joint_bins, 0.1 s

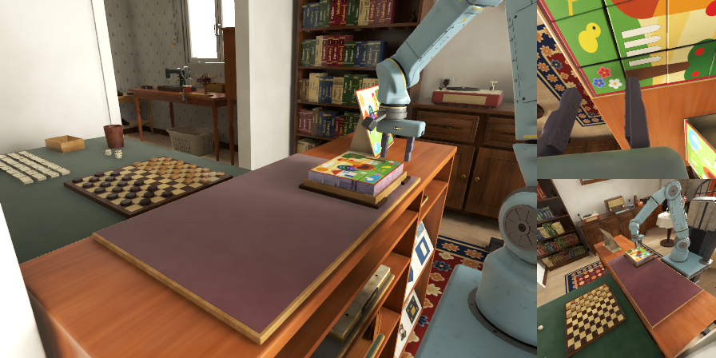R joints 41 14 8 118 -17 56 43, 396 -222 81, 0 1 -100, 100 1 0, 47. Torso joints 348. Base. Camera 125 609 309, 58 -74 -34, -78 -62 0

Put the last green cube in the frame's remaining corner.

128 124 128 123 126 140 123 209 128 128 128 128
